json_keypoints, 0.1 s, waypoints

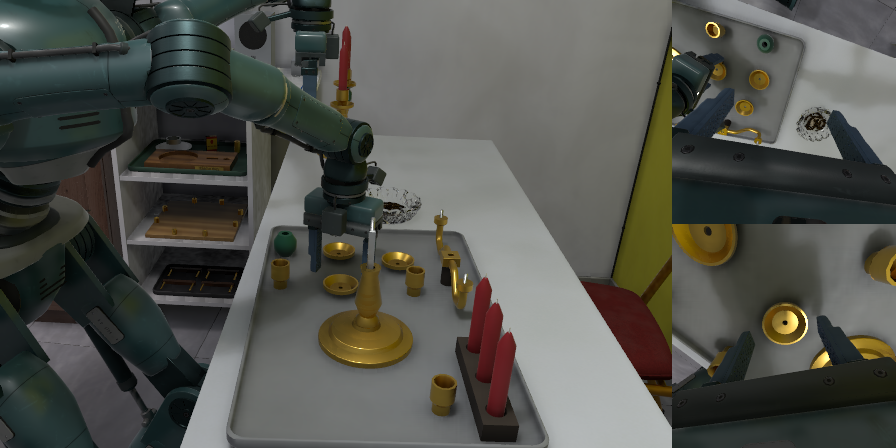R 455 91 46, 0 0 -100, 99 -12 0, 74. L 349 241 261, 0 0 -100, -31 95 0, 110. Base. Camera 679 -756 519, -24 88 -41, 96 28 4
{"right": {"points": [455.1, 90.9, 165.5, 407.9, 96.8, 45.7, 501.4, 85.4, 45.3]}, "left": {"points": [349.3, 241.3, 381.1, 329.5, 303.0, 261.0, 369.2, 179.2, 261.2]}, "base": [0.0, 0.0, 0.000]}

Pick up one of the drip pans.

{"right": {"points": [454.6, 91.0, 164.3, 407.7, 96.4, 44.4, 501.2, 85.8, 44.2]}, "left": {"points": [350.3, 239.8, 382.4, 330.4, 301.7, 262.4, 369.6, 177.8, 262.3]}, "base": [0.2, 0.0, 0.000]}
